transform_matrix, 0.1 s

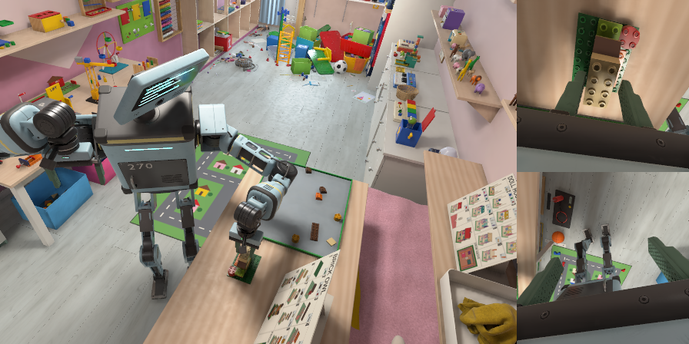R 399 -164 426, 0 0 -100, 0 -100 0, 110. L 475 324 96, -2 1 -100, -52 -86 0, 43. Base. Camera 1150 167 1081, -73 19 -65, 19 98 8
right matrix: 1.000 0.000 0.004 0.399 0.000 -1.000 0.002 -0.164 0.004 -0.002 -1.000 0.426; gripper: 0.110
left matrix: 0.856 -0.516 -0.022 0.475 -0.516 -0.857 0.009 0.324 -0.023 0.004 -1.000 0.096; gripper: 0.043
base: 0.000 0.000 0.000

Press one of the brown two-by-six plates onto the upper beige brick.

right matrix: 1.000 0.000 0.002 0.400 0.000 -1.000 0.001 -0.164 0.002 -0.001 -1.000 0.425
left matrix: 0.856 -0.517 -0.022 0.474 -0.517 -0.856 0.008 0.325 -0.023 0.004 -1.000 0.119
